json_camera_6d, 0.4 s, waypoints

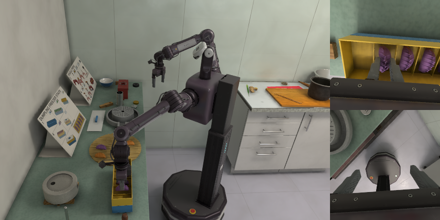R -49 -200 1978, -6 87 50, 54 -39 75, 110. L -207 364 1277, -6 87 50, -12 -50 86, 20. Base. Camera 1055, 6 -87 -50
{"right": {"position": [-0.049, -0.200, 1.978], "rotation": [-0.843, -0.308, 0.441, 0.535, -0.395, 0.747], "gripper": 0.110}, "left": {"position": [-0.207, 0.364, 1.277], "rotation": [-0.991, 0.009, -0.135, -0.121, -0.501, 0.857], "gripper": 0.020}, "base": [0.000, 0.000, 0.000]}

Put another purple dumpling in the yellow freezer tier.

{"right": {"position": [-0.049, -0.201, 1.979], "rotation": [-0.843, -0.309, 0.440, 0.535, -0.394, 0.747], "gripper": 0.110}, "left": {"position": [-0.207, 0.374, 1.284], "rotation": [-0.991, 0.010, -0.134, -0.121, -0.502, 0.856], "gripper": 0.031}, "base": [0.000, 0.000, 0.000]}
